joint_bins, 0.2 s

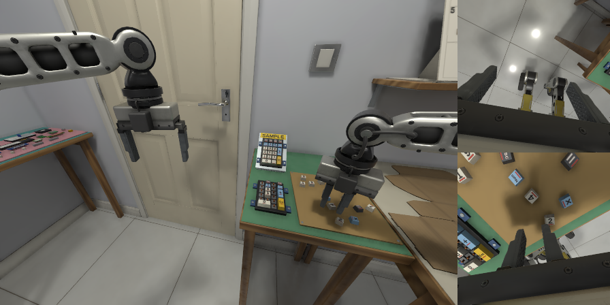R joints 124 58 -123 111 -75 81 83, 408 -266 48, 0 1 -100, -58 -81 -1, 26. L joints 121 37 -101 92 115 -97 54, 447 164 173, 0 0 -100, 0 -100 0, 110. Torso joints 261. Base. Camera 131 0 355, 88 0 -48, 0 -100 0

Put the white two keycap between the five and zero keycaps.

130 142 124 137 120 130 134 60 128 128 128 128 128 128 128 255 128 128 128 128
